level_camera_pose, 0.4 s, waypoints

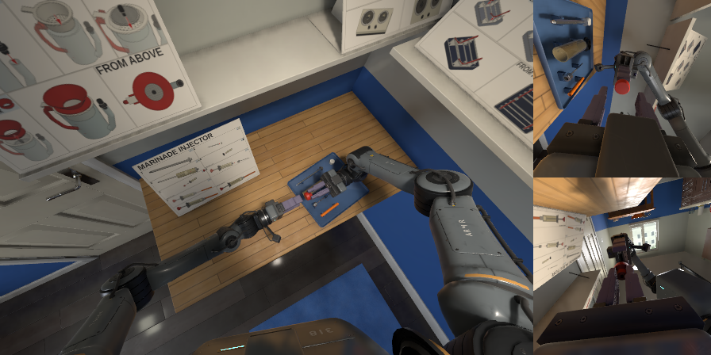R 172 703 204, -89 0 -45, 45 0 -89, 17. L 115 704 175, 90 0 44, 0 -100 0, 52. Base. Head -9 69. Camera 873, 0 93 36, 100 0 0
R543676301411500455545500411017 L529676294590500544500400500052 B500500500 E500500

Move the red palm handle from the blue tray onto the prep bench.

R543676301411500455545500411011 L539676299589500545500400500052
